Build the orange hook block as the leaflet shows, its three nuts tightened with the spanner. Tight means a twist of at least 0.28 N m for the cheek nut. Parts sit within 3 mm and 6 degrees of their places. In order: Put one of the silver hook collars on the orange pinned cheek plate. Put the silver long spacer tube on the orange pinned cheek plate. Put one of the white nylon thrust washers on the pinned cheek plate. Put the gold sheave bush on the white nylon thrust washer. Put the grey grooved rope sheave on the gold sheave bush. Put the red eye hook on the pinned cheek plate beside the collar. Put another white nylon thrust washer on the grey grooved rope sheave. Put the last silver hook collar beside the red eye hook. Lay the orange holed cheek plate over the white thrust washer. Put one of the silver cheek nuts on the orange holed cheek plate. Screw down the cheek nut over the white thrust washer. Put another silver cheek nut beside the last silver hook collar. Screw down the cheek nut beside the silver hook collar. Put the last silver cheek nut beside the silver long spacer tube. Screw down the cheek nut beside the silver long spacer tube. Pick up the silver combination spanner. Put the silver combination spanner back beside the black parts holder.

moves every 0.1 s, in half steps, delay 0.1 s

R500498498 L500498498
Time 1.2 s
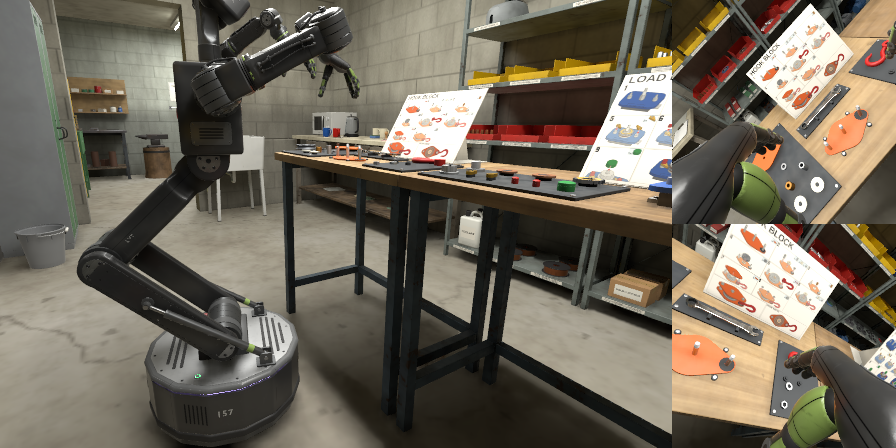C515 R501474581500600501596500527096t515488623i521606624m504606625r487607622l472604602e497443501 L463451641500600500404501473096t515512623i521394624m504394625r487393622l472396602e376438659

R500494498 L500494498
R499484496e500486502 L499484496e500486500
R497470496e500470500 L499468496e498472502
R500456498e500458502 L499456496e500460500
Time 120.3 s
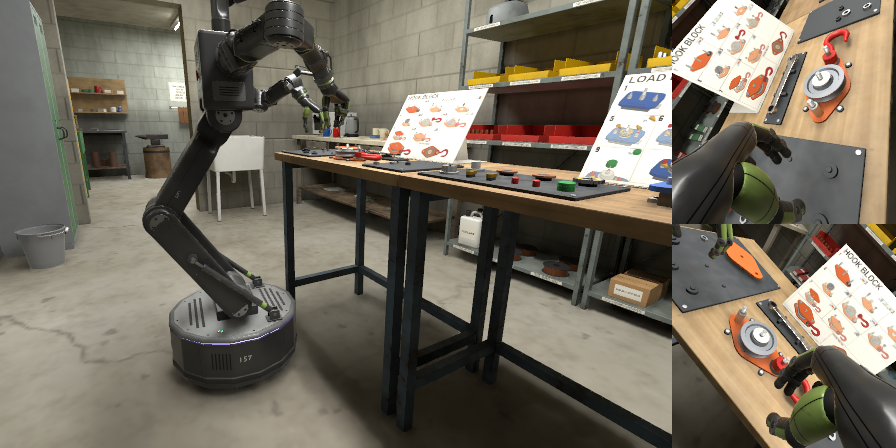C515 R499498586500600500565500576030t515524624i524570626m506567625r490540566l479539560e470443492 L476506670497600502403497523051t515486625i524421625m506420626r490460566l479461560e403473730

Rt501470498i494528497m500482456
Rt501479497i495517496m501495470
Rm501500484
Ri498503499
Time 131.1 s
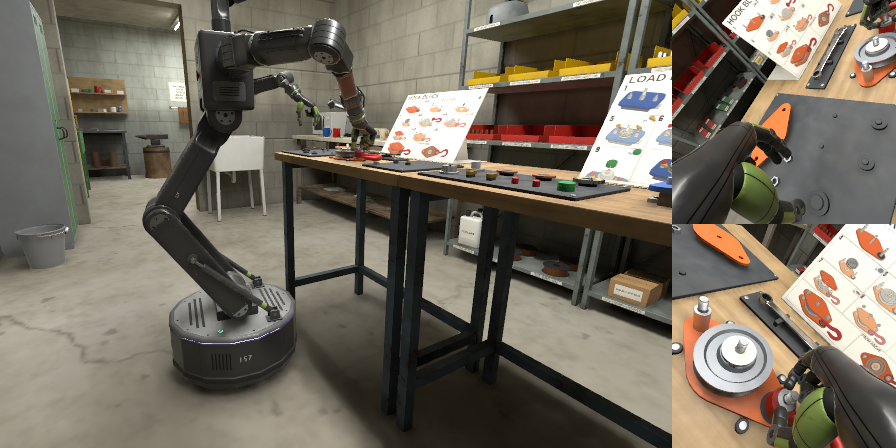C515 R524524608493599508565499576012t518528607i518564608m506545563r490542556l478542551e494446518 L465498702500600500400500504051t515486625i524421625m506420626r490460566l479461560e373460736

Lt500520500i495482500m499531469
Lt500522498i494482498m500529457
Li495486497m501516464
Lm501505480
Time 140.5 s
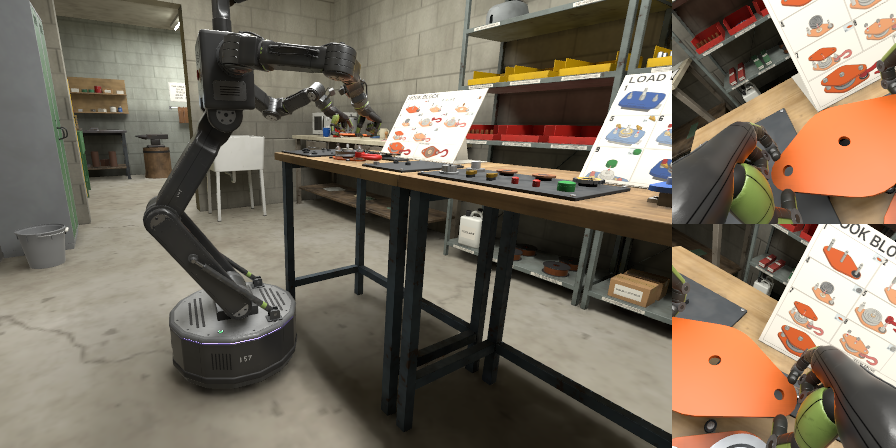C515 R532512634489598518585500553024t515520606i517573607m506545563r490542556l478542551e502456539 L507513673511598484416500446022t516478607i517428608m506455563r490457556l478458551e421482716

R504492415 L507492408502500498500e555504449
R503496423 L506494416
R501500435 L505496426
R500506456 L502504447
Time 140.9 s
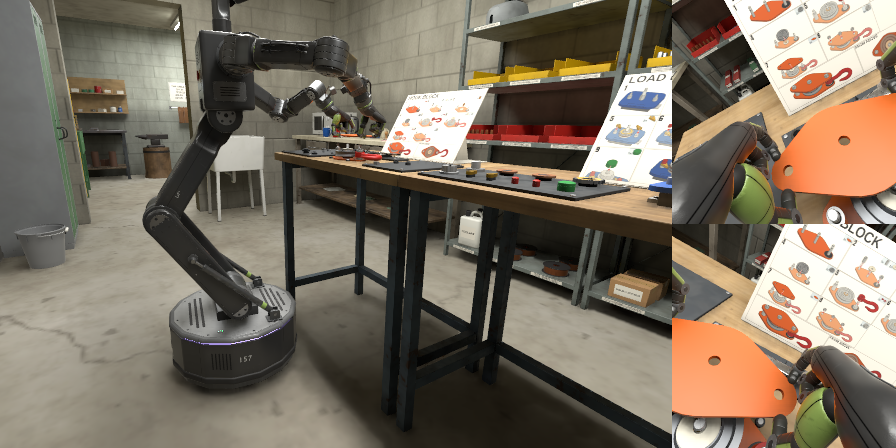C515 R534512616489598518585500553024t515520606i517573607m506545563r490543556l478542551e496455523 L509513655511598485416501446022t516478607i517428608m506455563r490457556l478458551e432484706

R498510476 L501512467
R495506493 L500508486
hold
hold
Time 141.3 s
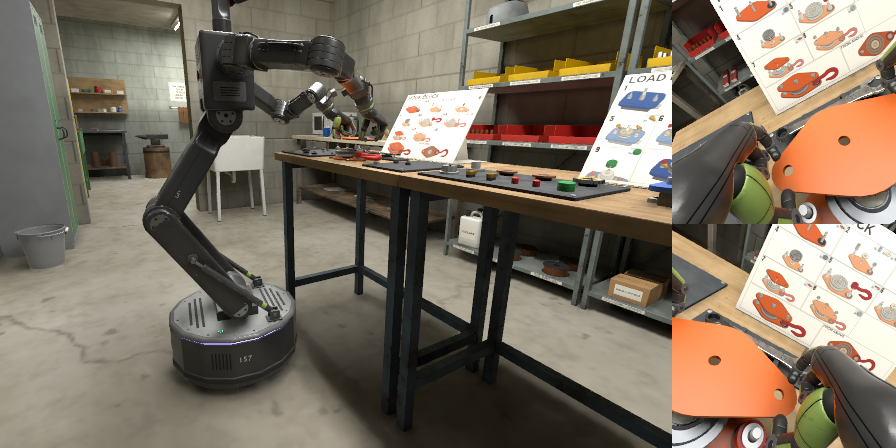C515 R534515611489598518585500553024t515520606i517573607m506545563r490543556l478542551e493455517 L509516650511598485416501446022t516478607i517428608m506455563r490457556l478458551e435487701

hold
R486494498t504510498i501490497 L489494492
R475494494 L478496485
R460496488502502498500 L465498481500502498500
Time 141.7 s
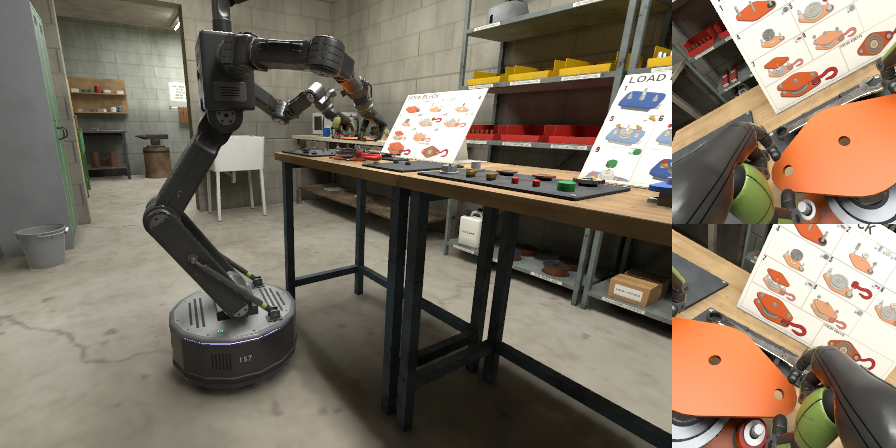C515 R533515610489598518585500553024t516520607i516573608m506545563r490543556l478542551e493455516 L508516649511598484416501446022t516478607i517428608m506455563r490457556l478458551e435487701

R453498485 L458500478
R462504489 L467504483
R477508495 L482508488500502500500
R490504501 L495504495
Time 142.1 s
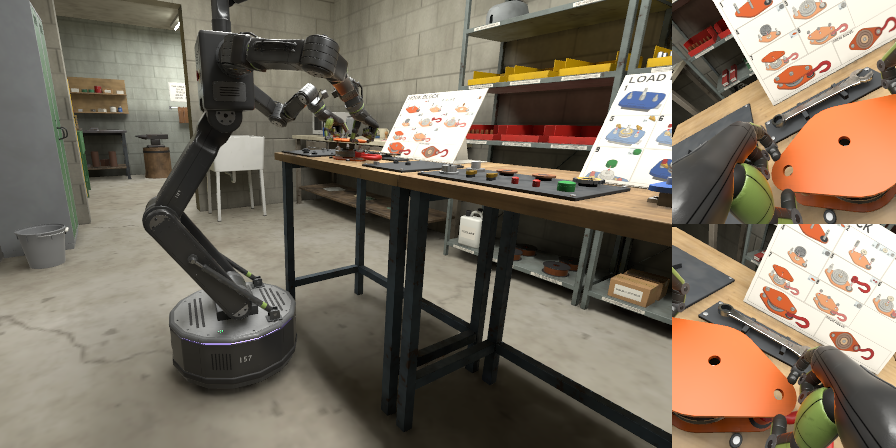C515 R526517606490598519585499552024t516520607i516573608m506545563r490543556l478542551e489456511 L501518646512598485416501447022t516478607i517428608m506455563r490457556l478458551e433490701

hold
hold
hold
hold
hold
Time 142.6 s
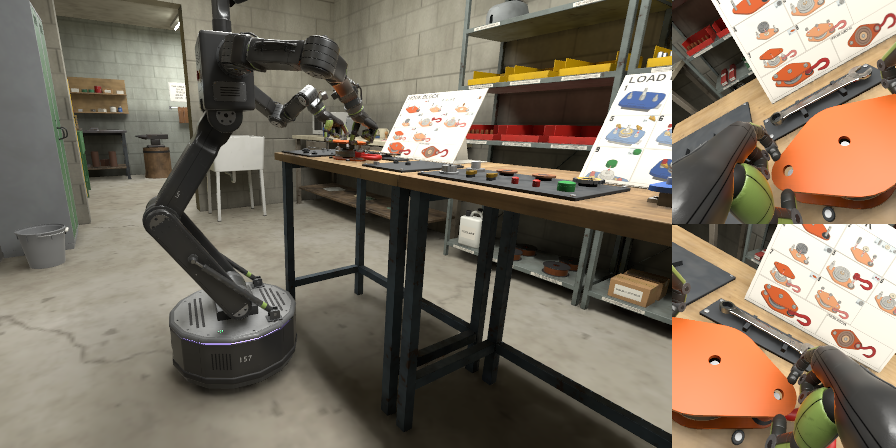C515 R525518606490598519585499552024t516520607i516573608m506545563r490543556l478542551e489457511 L501519646511598485415501447022t516478607i517428608m506455563r490457556l478458551e432490701

R495494505 L497494496
R495498507e505494505 L497498496
R495502507 L498504498
R495504507 L500506498
R495506505 L499506496t503490497
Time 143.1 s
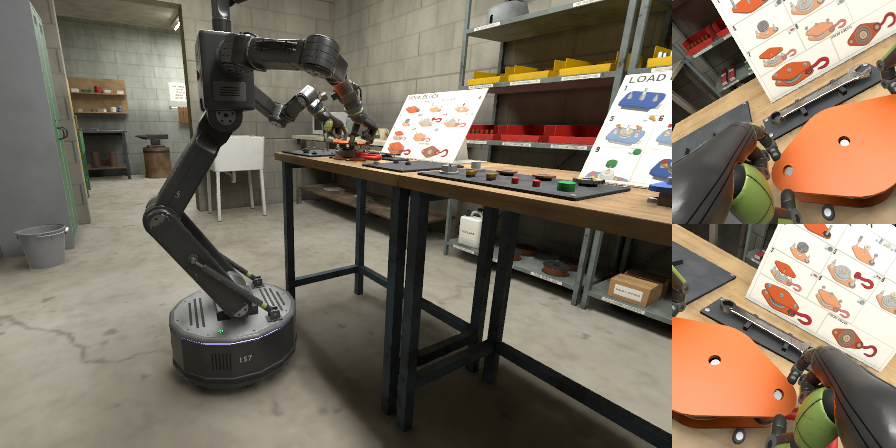C515 R525519606490598519585499552024t516520607i516573608m506545563r490543556l478542551e489456511 L501520646511598485415501447022t516478607i517428608m506455563r490457556l478458551e432491701

R495506505 L497504496
R495504505 L497504496
R495504507 L499506496e502498500
R495504507 L499506496
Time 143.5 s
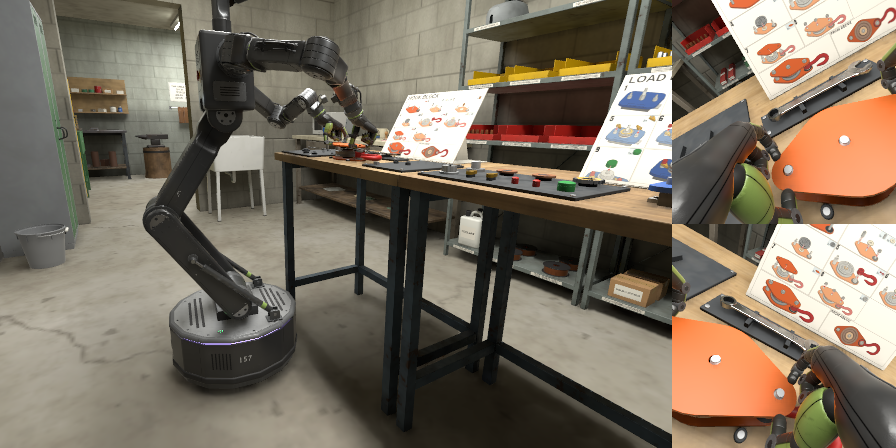C515 R525521606490598519585499552024t516520607i516573608m506545563r490543556l478542551e489457512 L501523646511598485415501447022t516478607i517428608m506455563r490457556l478458551e431492701

R495504507 L499504496
R495504505 L499502496
R496496503 L498496498
hold
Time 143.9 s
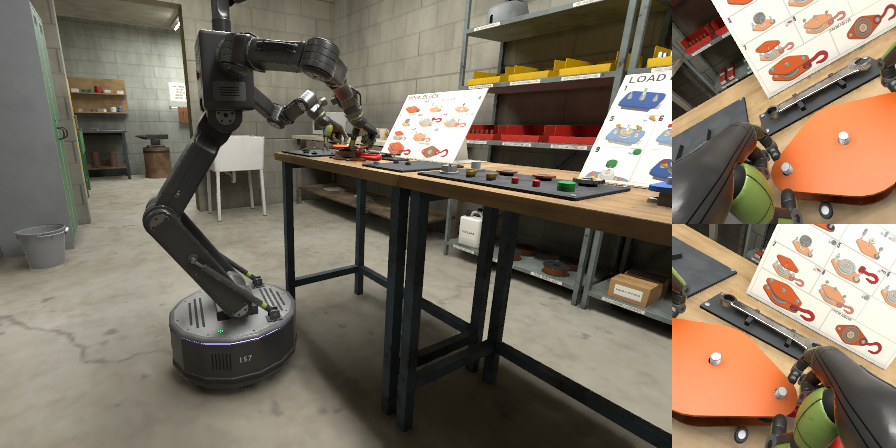C515 R525523606490598519585498552024t516520606i516573607m506545563r490543556l478542551e489458512 L501524646511598485415501447022t516478606i517428608m506455563r490457556l478458551e430492701

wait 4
R495496505t502506499i501494499 L499494496t502495498i501506498
Rt500501500i500499500 Lt500499500i500501500
Rt500498500i500502500 Lt500502500i500498500
R495498505t498496500i499503499 L499496496t499504500i500497500
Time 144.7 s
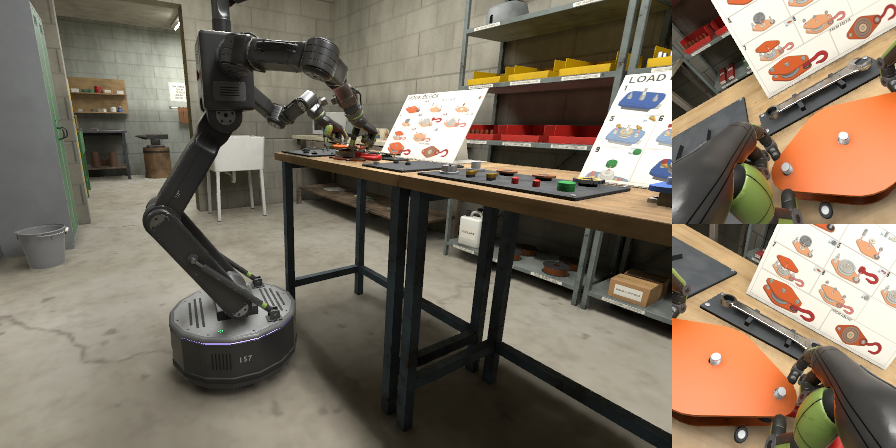C515 R525522606490598519585499552025t516520607i516574608m506545563r490543556l478542551e489458512 L501524646511598485415501447023t516479607i516427608m506455563r490457556l478458551e430492701

Rt499493503i499506502m500499502r500499502l500499501 Lt499508503i499493502m500501502r500501502l500501501
Rt500493503i499506503m500499506r500497503l500498504 Lt499508504i499493503m500501506r500502504l500502504
Rt500496503i499504503m500498507r500498506l501498506 Lt500505503l501503504
Rt501500501i500501501m500499507r500500504l501499503 Li500499501m500500506r500501506l501501505
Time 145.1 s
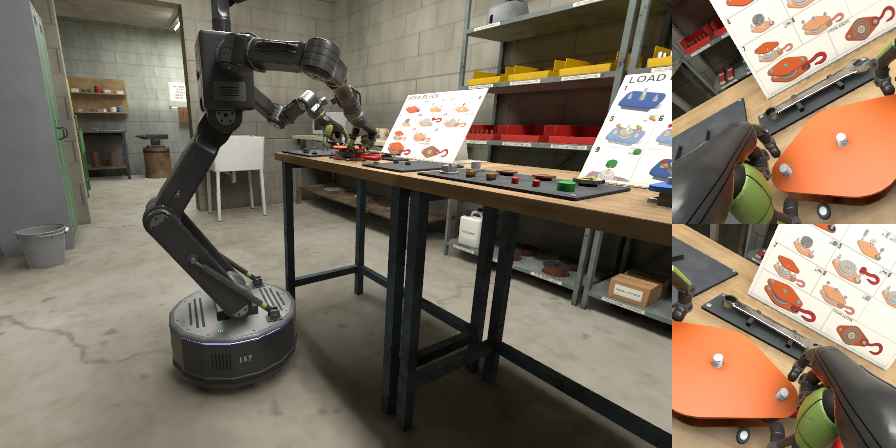C515 R525522607490598519585499552035t515512609i515581610m506543567r490541558l478540553e489458512 L501524645511598484415501447034t515487610i515419610m506457567r490459558l478460553e431492701

R498488500t500501500i500499500m500500506r500500503l501500502 L498488502t500499499m500500506r500501505
R498470500m500501504r500500502l500500502 L496466503r500500504l500500502
R500450502r500500502 L496446501r500500502l500500502
R500438502r500500502 L496432501r500500502
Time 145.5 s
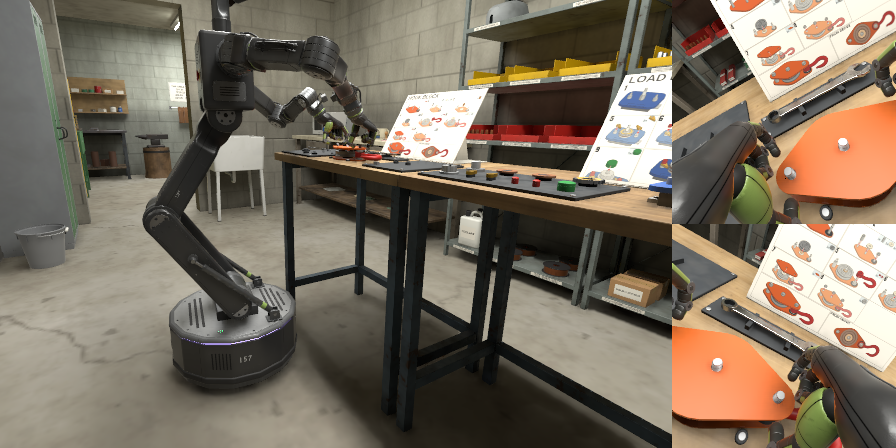C515 R525519607490598519585499552034t515513610i515580611m506543574r490541563l478540557e489457512 L501520645511598484415501447034t515487609i515419611m506457573r490459564l478460557e432491701

R498436500r500500502l500500502 L496432501l500500502
R498446500r500500502 L498442502502500500500
R498462500l501500501 L498458502r500500501e516476502
R496480503l501499501 L498478500
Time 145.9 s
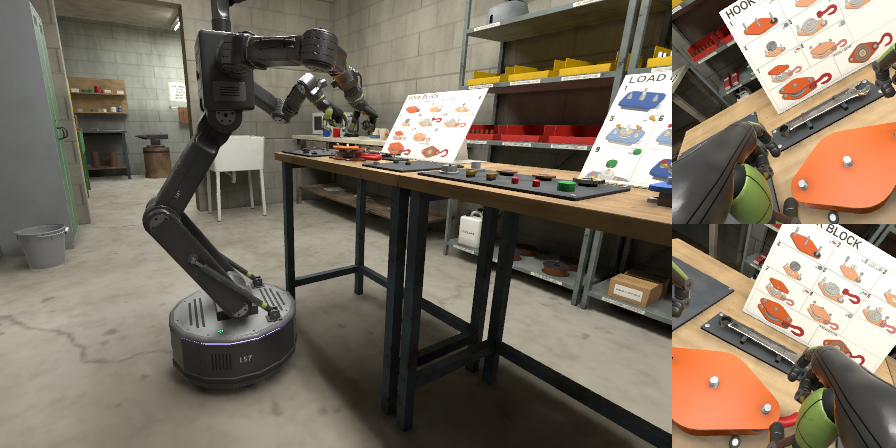C515 R525507607490598519585498552034t515513610i515580611m506544574r490541565l478540559e489453510 L501507645512598485415502447034t515487609i515419611m506457574r490460565l478461559e436486701

Ll501500501
hold
R498498500
hold
L496498503
R497498505 L495498505
